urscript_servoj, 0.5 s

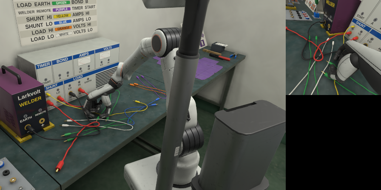R joints -3 22 110 34 64 -105, 532 186 0, -28 14 -95, 46 89 -1, 9, tips 25 45 155, 25 89 156, 9 61 105, -14 57 94, -31 55 85. Torso joints 410. Base. Camera -440 486 717, 75 -44 -49, -47 -88 8
servoj([-0.0448, 0.3905, 1.9227, 0.5995, 1.1179, -1.8369])
rq_move(239)
set_thumb([0.025, 0.045, 0.155])
set_index([0.025, 0.089, 0.156])
set_middle([0.009, 0.061, 0.105])
set_ring([-0.014, 0.057, 0.094])
set_little([-0.031, 0.055, 0.085])
set_torso([0.410])
set_base([0.000, 0.000, 0.0000])

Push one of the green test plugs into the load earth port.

servoj([-0.0398, 0.3957, 1.9310, 0.6170, 1.1120, -1.8572])
rq_move(242)
set_thumb([0.024, 0.044, 0.155])
set_index([0.025, 0.084, 0.156])
set_middle([0.009, 0.062, 0.105])
set_little([-0.030, 0.055, 0.085])
set_base([0.000, 0.000, 0.0001])
